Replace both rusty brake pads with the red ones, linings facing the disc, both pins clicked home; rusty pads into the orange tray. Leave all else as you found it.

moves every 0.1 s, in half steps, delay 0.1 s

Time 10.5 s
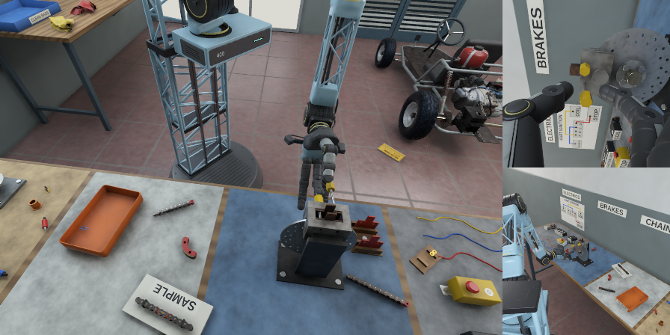C548 R544617345488500401487599501036t500469676i530624657m500529678r470624657e554508451

R484498479505500538500
R487498478505500535500
R487498478504500529500
R488500477505500519500
R492500478502500510500
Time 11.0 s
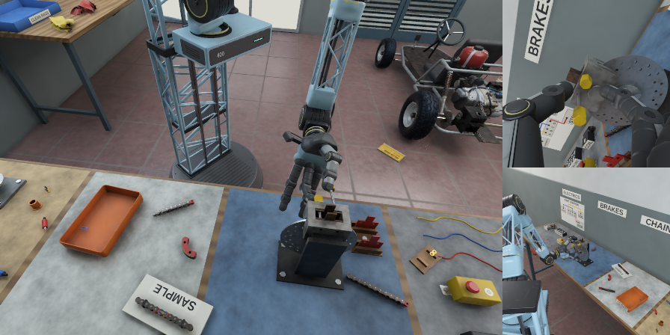C548 R541617339488500401459591505036t500469676i530624657m500529678r470624657e556510451

R496500483
R497500487
hold
hold
hold
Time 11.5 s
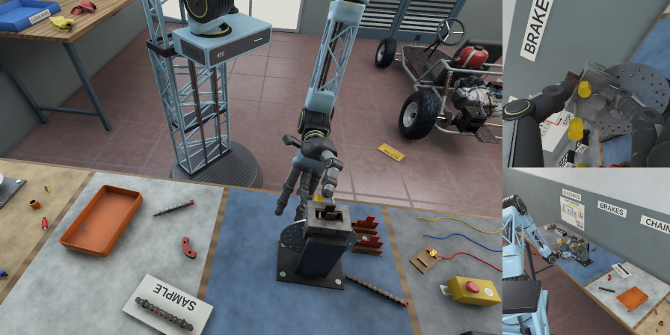C548 R540617336488500401458591505036t500469676i530624657m500529678r470624657e556511450

Rt500503500m500497500
Rt500505500m500495500
Rt500505500
Rt500505500m500495500
Rt500505500m500495500
Rt500505500m500495500
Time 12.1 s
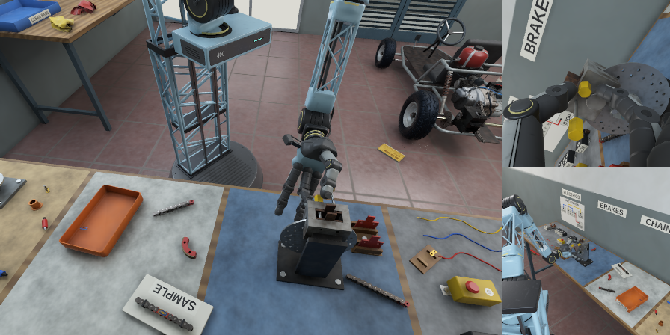C548 R540617336488500401458591505023t500476676i530624657m500523678r470624657e556511450

Rt500505500m500495500
Rt500500499m500495500
Rt500499500m500495500
Rt500504499m500496499
Rt500518493i500496504m500477489r500496504
Rt500530486i500493505m500461477r500493505
